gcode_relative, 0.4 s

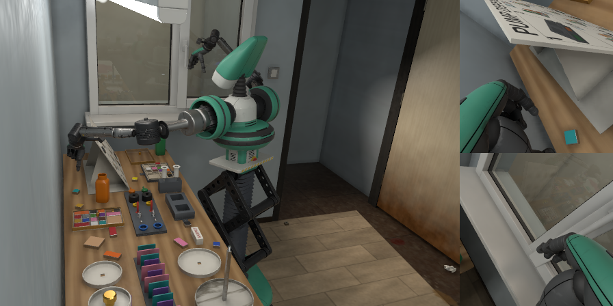R 500 -202 522, 0 0 -100, 100 -1 0, 96, tips 15 -12 123, 21 106 124, 4 106 125, -13 107 122, -28 104 102. L 465 585 149, 7 10 -99, -82 58 0, 32, tips 15 -15 125, 15 -79 125, 6 -44 74, -10 -41 66, -22 -39 59. Base. Camera -1104 1510 933, 57 -74 -36, -77 -63 9

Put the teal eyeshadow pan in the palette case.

T2 G91 G1 X0.8 Y-2.7 Z-55.4 A-0.6 B0.1 C-2.1 S32.1
